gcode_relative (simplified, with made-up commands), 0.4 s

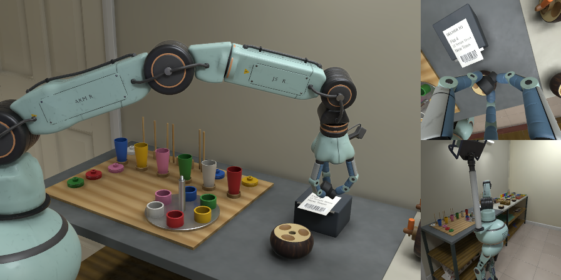R 426 -568 171, 17 2 -99, -78 -61 -15, 32, tips 0 -26 147, 17 10 144, -23 13 146. Base. Camera -617 -914 683, 79 51 -35, 55 -84 1

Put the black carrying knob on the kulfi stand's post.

G91 G1 X-12.9 Y89.2 Z2.9 A10.2 B1.3 C-1.6 S17.1
